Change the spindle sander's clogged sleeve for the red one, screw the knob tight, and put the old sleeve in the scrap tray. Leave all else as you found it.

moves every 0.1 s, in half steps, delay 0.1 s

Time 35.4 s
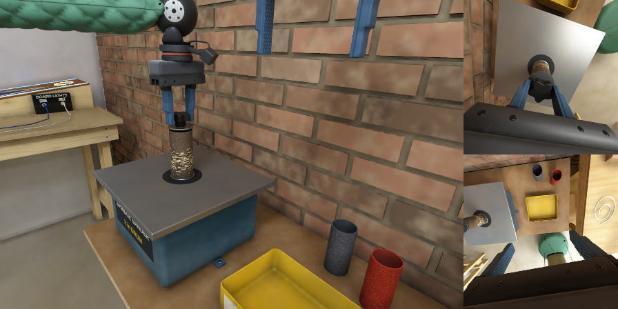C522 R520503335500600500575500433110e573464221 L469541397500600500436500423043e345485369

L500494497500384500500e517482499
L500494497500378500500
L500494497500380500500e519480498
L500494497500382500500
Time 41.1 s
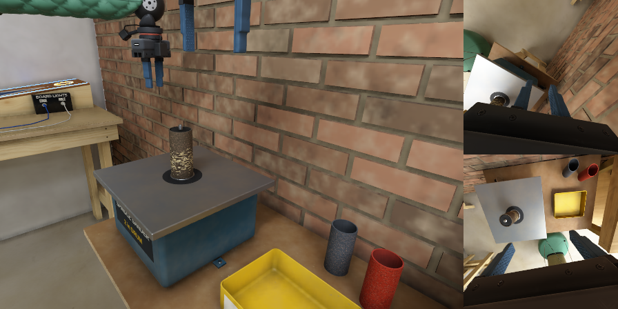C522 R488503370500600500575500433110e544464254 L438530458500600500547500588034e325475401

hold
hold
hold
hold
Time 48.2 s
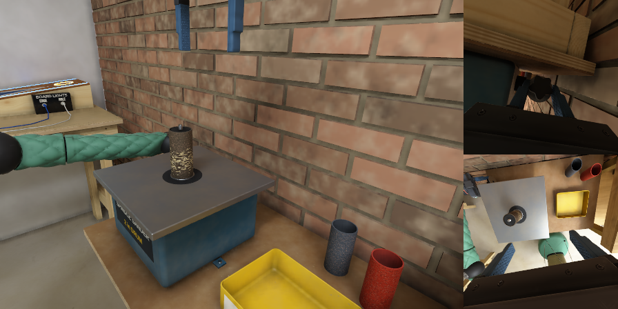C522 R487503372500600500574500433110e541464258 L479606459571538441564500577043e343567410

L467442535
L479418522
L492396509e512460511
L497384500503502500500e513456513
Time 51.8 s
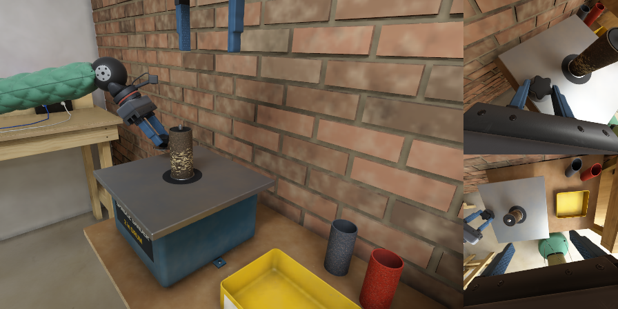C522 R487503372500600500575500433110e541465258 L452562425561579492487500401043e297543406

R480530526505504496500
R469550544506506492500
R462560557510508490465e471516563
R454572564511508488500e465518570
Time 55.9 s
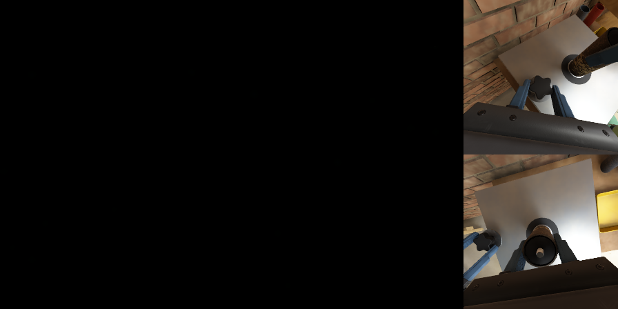C522 R470555398516598514566500425052e530481285 L452562425561579492487500401043e297543407

R497476497
R497452497e488486505
R499424498e486472501
R499408498e484470500
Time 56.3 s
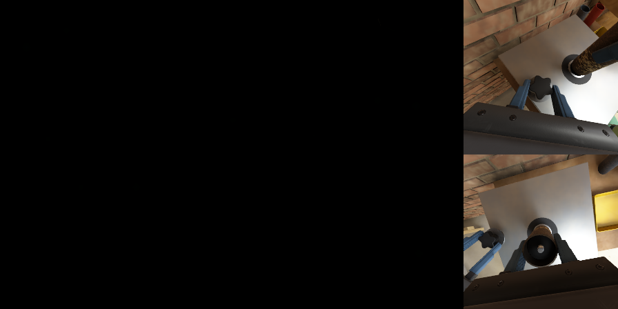C522 R470549398516598513566500425052e529479285 L452562425561579492487500401043e297543407

R499402498e486472499
R500400497e483470498
R499402496e483470498
R504406492e486474496
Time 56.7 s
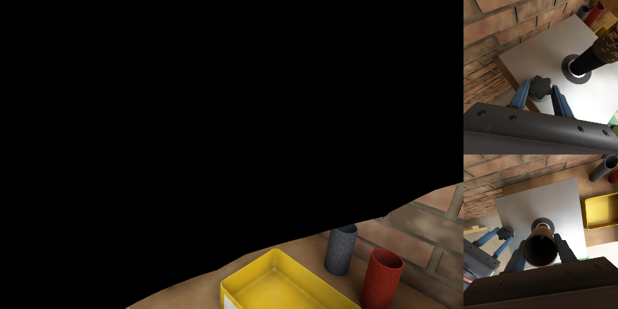C522 R470530398516598513566499425052e527470282 L452562425561579492487500401043e297543406

R521424472e506482479
R545450450e528492462
R564486430e550506444
R570514422e557518437
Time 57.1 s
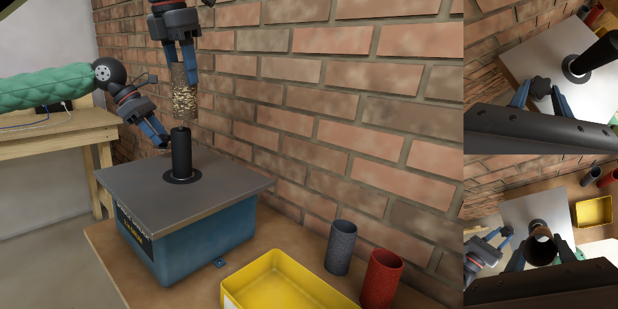C522 R475518391516598514566500425052e529464275 L452562425561578492487500401043e297543407

R571530419e559526433
R571530419e558530432
R571532419e555530429
R569532420e553532428
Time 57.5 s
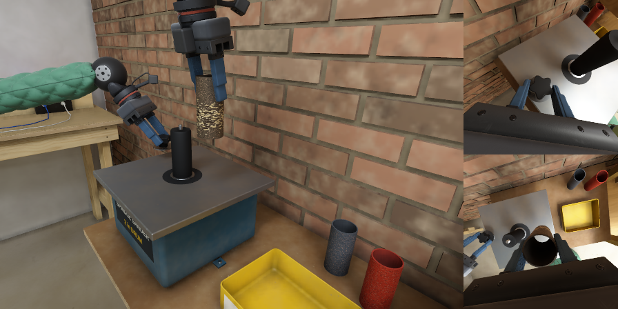C522 R488523377516598514566500425052e542467259 L452562425561579492487500401043e297543407

R569540420e550536428
R567546421e547540428
R564554424e544542430
R563558428e539544434
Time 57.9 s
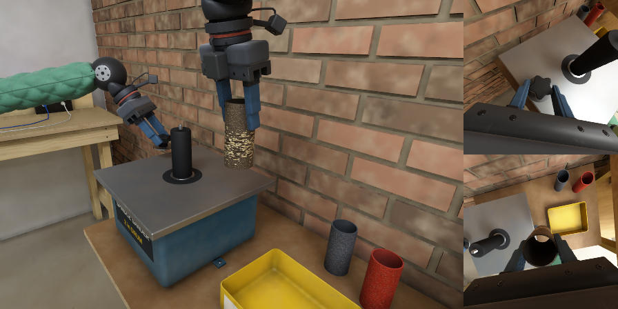C522 R504533360516598514566500425052e552473241 L452562425561579492487500401043e297543406

R561564429e538548436
R556568433e533548439
R555572437
R551576440
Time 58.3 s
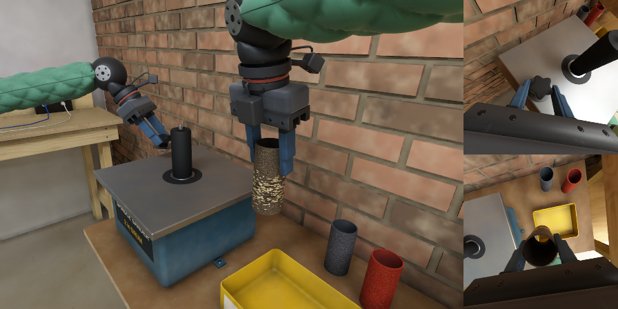C522 R516547346516598514566500425052e560481226 L452562425561579492487500401043e296543406

R545584448
R537594457e520554468
R526600471e515552487
R513604481e513552503
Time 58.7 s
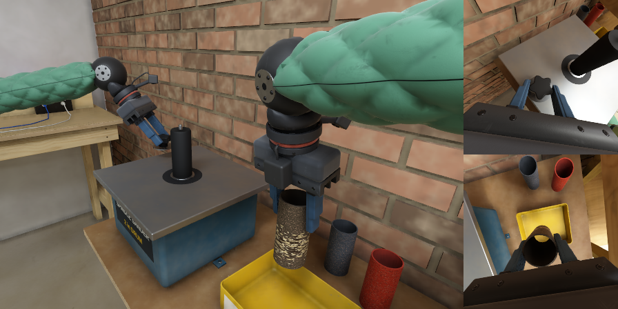C522 R525565337516598514566500425052e565491215 L452562425561579492487500401043e296543406

R507608489e511554514
R503604495e507552525
R500584497e506546523
R499566496e504538520
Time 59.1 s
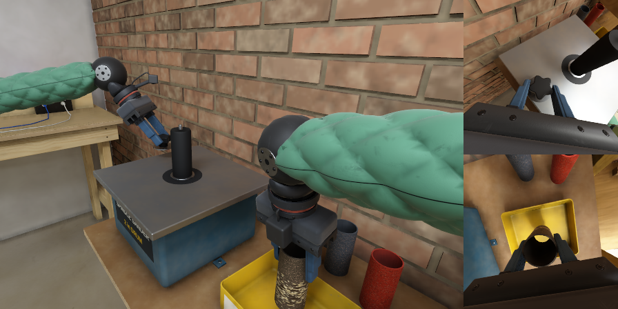C522 R526587335516598513566499425052e567501215 L452562425561579492487500401043e296543406

R500540497
R500524497
R499516498
R499514498
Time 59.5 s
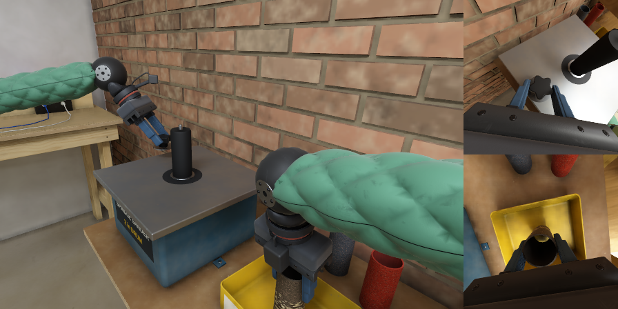C522 R526595335516598513566500425052e568506217 L452562425561579492487500401043e296543406

R500508497
hold
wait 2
R499498498500500500518
hold
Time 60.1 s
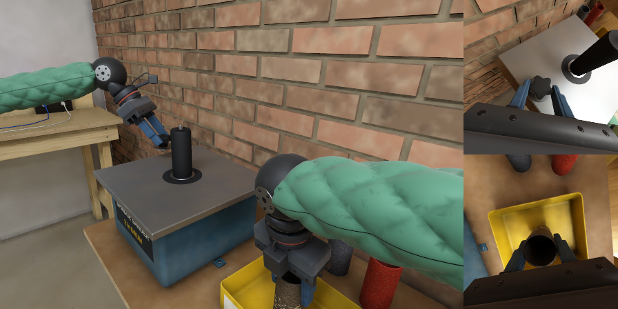C522 R526597335516598513566500425052e568507217 L452562425561579492487500401043e296543406

hold
R500498497
hold
hold
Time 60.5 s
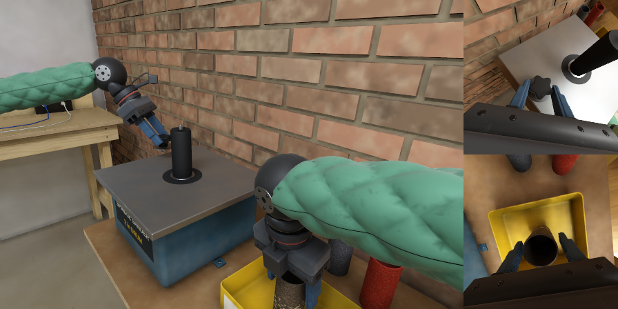C522 R526597335516598513566500425070e568507218 L452562425561579492487500401043e296543406

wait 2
R500478497
R500454497
R502424499e494468499
R507412499500500500503e495462494
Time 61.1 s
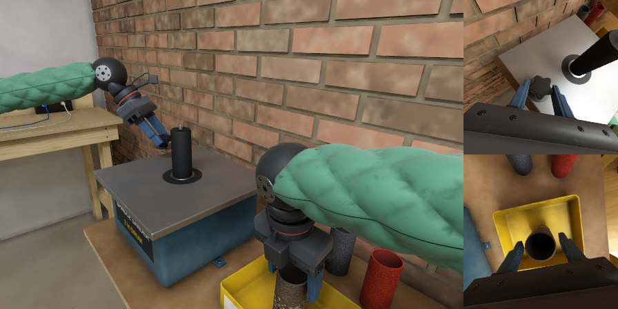C522 R526592335516598513566500425070e568506217 L452562425561579492487500401043e296543406

R535416505e495468488
R566440511e498486488
R590474515e502506490
R600494518e503512497
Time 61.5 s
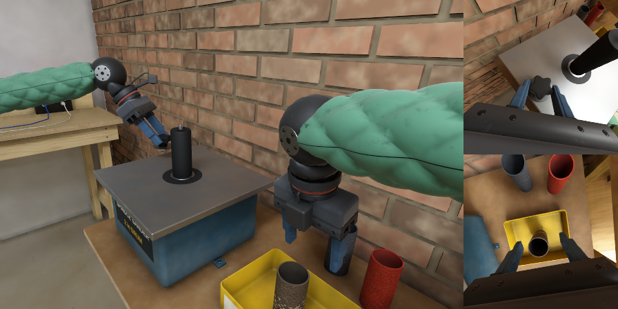C522 R535577337516598513566500425073e567499213 L452562425561579492487500401043e296543406

R603508519e504520502
R606506519e504520507
R601508516502500499503e503520510
R590506515e501516514
